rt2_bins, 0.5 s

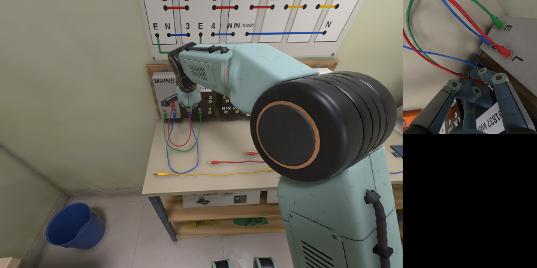R 614 224 135, 41 1 -91, 91 0 41, 16, tips 0 28 102, 9 4 144, -9 4 144. Base. Camera 75 205 535, 70 -4 -72, -6 -100 0

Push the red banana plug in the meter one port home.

0 128 128 128 128 128 128 231 128 128 126 122 126 124 134 126 124 128 128 128
